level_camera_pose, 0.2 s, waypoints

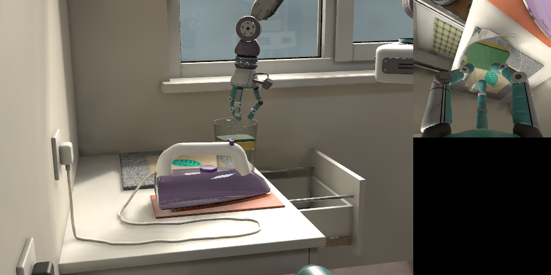R 89 256 1385, -9 100 2, -99 -9 -14, 31, tips 0 -22 123, 20 11 123, -19 11 123. Camera 1232, 0 22 97, 100 2 0
R522564596491600502401491486031t500500500i500500500m500500500

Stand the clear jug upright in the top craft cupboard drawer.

R528564597485599503402485490031
